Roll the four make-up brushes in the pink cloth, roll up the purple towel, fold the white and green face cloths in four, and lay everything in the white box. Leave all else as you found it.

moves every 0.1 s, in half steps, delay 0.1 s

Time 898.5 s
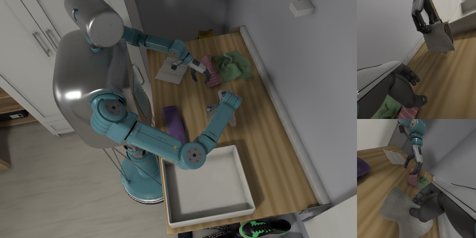C557 R531746423500600505503495600008t515538623i521560625m505561624e492699338 L509759477508599492406510533040t515480624i521425625m504426625e420716527

Ri500490496
hold
hold
Rt502515495
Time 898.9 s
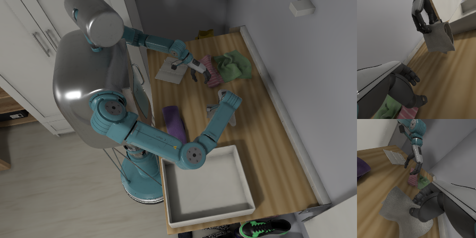C557 R531746423500600505503495600008t515538623i521559624m505561625e492699338 L509759477508599492406510533040t515480624i521425625m504426625e420716527

hold
hold
hold
hold
Rm500494498
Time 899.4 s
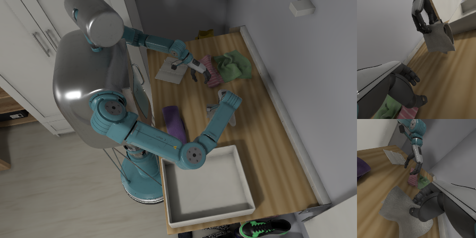C557 R531746423500600505503495600008t515538623i521560624m505561625e492699338 L509759477508599492406510533040t515480624i521425625m504426625e420716527

hold
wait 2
R500506500500498500500
R500512500
R498518501500496500500
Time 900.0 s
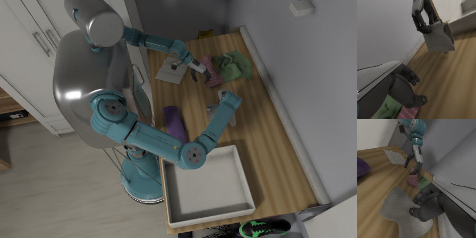C557 R532747423500600505502495600008t515538623i521560624m505561625e492699338 L509759477508599492406510533040t515480624i521425625m504426625e420716527

R499522503500494500500
R499526503500492500500
R499526503502492499500
R501526502501492497500t502515494
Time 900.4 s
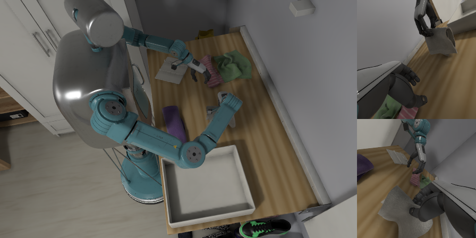C557 R531752423500600505498495600008t515538623i521560624m505561625e492701340 L509759477508599492406510533040t515480624i521425625m504426625e420716527

R501524502499494498500
R501520502500494500500
R500514500
R500508500500498500500
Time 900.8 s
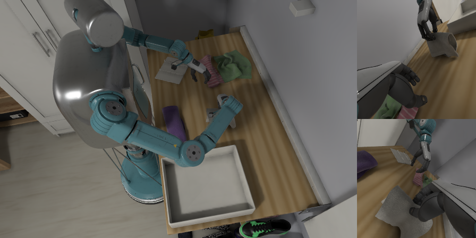C557 R531757423500600506493494600008t516538623i521560625m505561625e491703342 L509759477508599492406510533040t515480624i521425625m504426625e420716527

hold
hold
hold
hold
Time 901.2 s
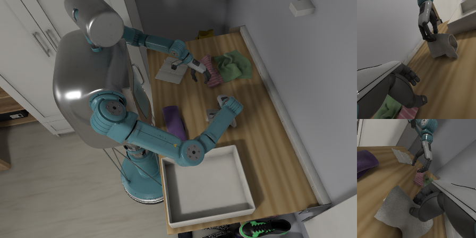C557 R531757423500600505493495600008t516538623i521560625m505561625e491703343 L509759477508599492406510533040t515480624i521425625m504426625e420716527

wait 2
R500504500
R500512500500498500500
R500520500
R500524500500496500500
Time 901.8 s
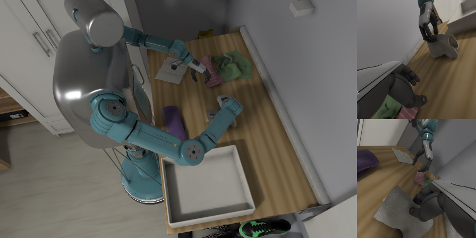C557 R531759423500600505492495600008t516538623i521560625m505561625e491704343 L509759477508599492406510533040t515480624i521425625m504426625e420716527

R498526501
R499526503500498500500
R500522500500498500500
R500516500500498500500
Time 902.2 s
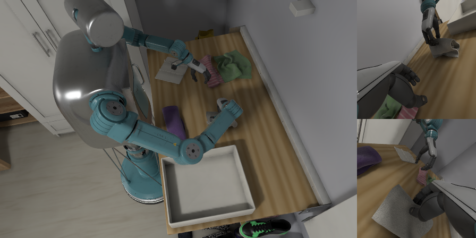C557 R531765423500600505490495599008t516538623i521560625m505561625e490705346 L509759477508599492406510533040t515480624i521425625m504426625e420716527

R500508500
hold
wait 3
R501496496
R503492490
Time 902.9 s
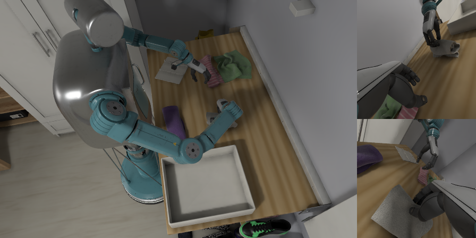C557 R531766423500600505490495599008t516538623i521560625m505561625e490706346 L509759477508599492406510533040t515480624i521425625m504426625e420716527

R503488486
R504486482
R503484480500498500500
R503484480
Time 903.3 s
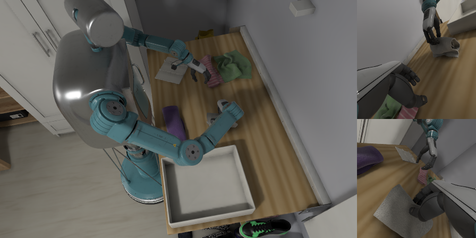C557 R532763420500600505489495599008t516538623i521560625m505561625e490705343 L509759477508599492406510533040t515480624i521425625m504426625e420716527

R503486484
R504490488
hold
hold
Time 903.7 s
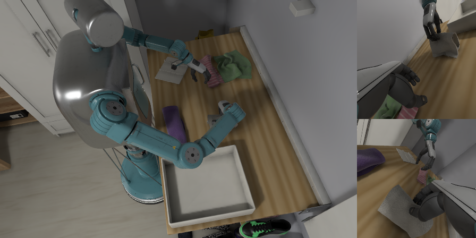C557 R533761417500600505489495599008t516538623i521560625m505561625e490704340 L509759477508599492406510533040t515480624i521425625m504426625e420716527

hold
hold
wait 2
R499498498 L505500490496496501500t500503500i500498500m500497500
R500498494 L513502478492492503500
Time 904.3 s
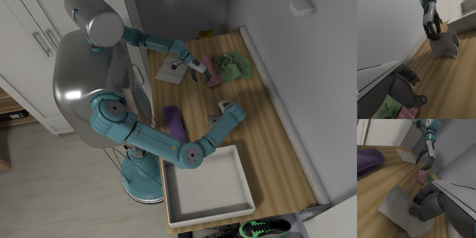C557 R533761417500600505489495599008t516538623i521560625m505561625e490704340 L509759477508599492406510533040t515480624i521425625m504426625e420717526

R500498489 L521504465491488503500t500507500i500493500m500493500
R502500489 L525508457487484507500t500502500i500498500m500498500
R502498489 L527508452485482505500t501506500i500494500m500494500
R502498487 L527508452487482505500t501502500i500499500m500499500
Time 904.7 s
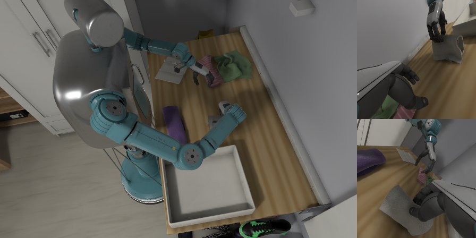C557 R533760415500600505489495599008t516538623i521560625m505561625e490703339 L513761469505599484403509523050t515485624i521421625m504420625e425722518

R502498487 L527510450487482505500t500507500i500493500m500493500
R502500487501502502500 L525510451486482503500t500502500i500498500m500499500
R502498489 L523512451486484503500t500507500i500493500m500494500
R502498487 L523512451486486503500t500502500i500498500m500498500
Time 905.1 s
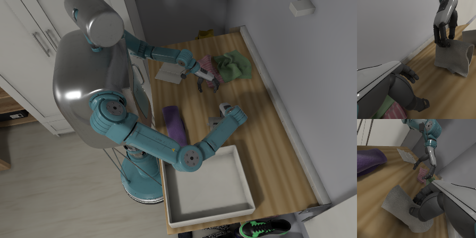C557 R533760413499600505490495599008t516538623i521560625m505561625e489703337 L519762459505597475401508509059t515490624i521416625m504416625e429727507

R502498487 L522512450488486502500t500507500i500493500m500493500
R502500487 L520512450487486500500t500502500i500498500m500498500
R502500489 L518514449487486500500t500507500i500493500m500493500
R502500489 L519514451487486500500t500503500i500498500m500497500
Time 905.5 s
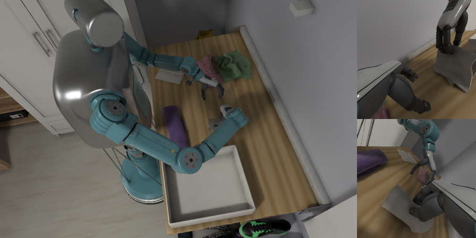C557 R534760410499600505490494599008t516538623i521560625m505561625e489703335 L523765448506594467400506499070t515495625i521410625m504411625e432730496

R502500487 L519516451487488500500t500508500i500493500m500492500e514504463
R503500486 L518516449487488500500t500503500i500498500m500497500e518498474
R502498487 L518518449489490500500t500507500i500493500m500493500e522496477
R502498487 L518518449489490500500t500503500i500497500m500497500e520496474
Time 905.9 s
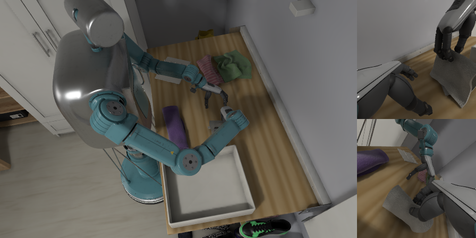C557 R534760407499600505490494599008t516538623i521560625m505561625e488703334 L527768437509591459401505489082t515502625i521405626m504404625e435730490

R502500487 L516520450489490500500t500504500i500496500m500496500e515500465
R502500489 L514518450489490500500t500502500m500498500
R503500490 L510516458491492499500
R502500493 L506512470494494500500
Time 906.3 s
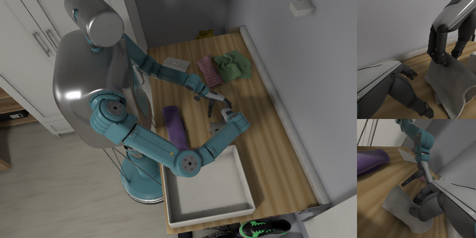C557 R535759405499600505490494599008t516538623i521560625m505561625e488702332 L531772426512588453402504482092t515507625i521400626m504400625e438730482

R501500496 L503506486
hold
hold
hold
L500500500
